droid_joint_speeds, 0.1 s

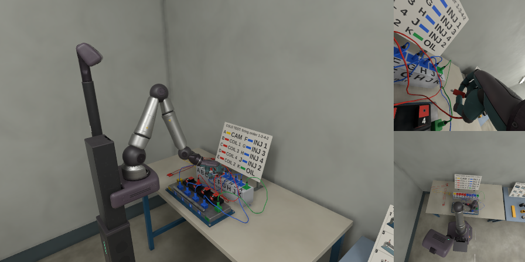R joints -13 35 -31 134 25 -38 -4, 453 -191 207, 16 -37 -91, 81 -48 34, 2, tips 17 35 105, 18 58 108, 6 45 62, -10 43 56, -22 41 51. Torso joints 806. Base. Camera -355 -1091 903, 57 76 -32, 79 -61 -4

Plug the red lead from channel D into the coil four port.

[-0.08, 0.13, -0.05, 0.02, -0.11, -0.15, -0.18, 1.00, 0.000, 0.000, 0.000, 0.000, 0.000, 0.000, 0.000, 0.000, 0.000, 0.000, 0.000, 0.000, 0.000, 0.000, 0.000, 0.000, 0.000, 0.000, 0.00]
